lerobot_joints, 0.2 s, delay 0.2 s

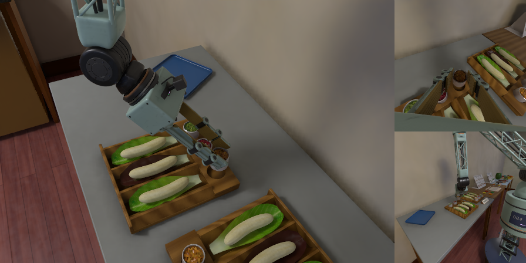R joints 59 47 137 -114 49 6, 141 -636 105, -46 -58 -68, -78 63 -1, 47. Torso joints 232. Base. Camera -254 -345 689, 60 -34 -73, -46 -89 4
{"j1.pos": 58.9, "j2.pos": 47.4, "j3.pos": 137.2, "j4.pos": -114.1, "j5.pos": 49.1, "j6.pos": 6.2, "grip.pos": 26, "t1.pos": 231.7, "forward.pos": 0.0, "left.pos": 0.0, "turn_left.pos": 0.0}

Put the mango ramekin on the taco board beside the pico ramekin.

{"j1.pos": 58.4, "j2.pos": 48.8, "j3.pos": 136.3, "j4.pos": -111.9, "j5.pos": 48.9, "j6.pos": 6.3, "grip.pos": 26, "t1.pos": 231.8, "forward.pos": -0.2, "left.pos": 0.1, "turn_left.pos": 0.0}
